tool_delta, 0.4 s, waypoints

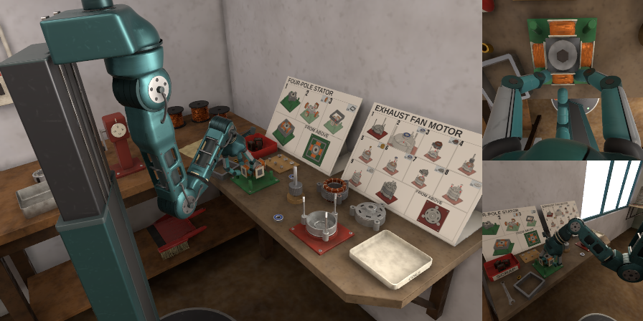R -57 664 1127, 21 97 13, 3 12 -99, 34, tips 0 -29 152, 25 15 152, -15 9 148. Base. Camera 732, -5 49 87, 100 9 0

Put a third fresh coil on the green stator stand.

R506497487501501500564t500467499i531517498m470517504 B500500500
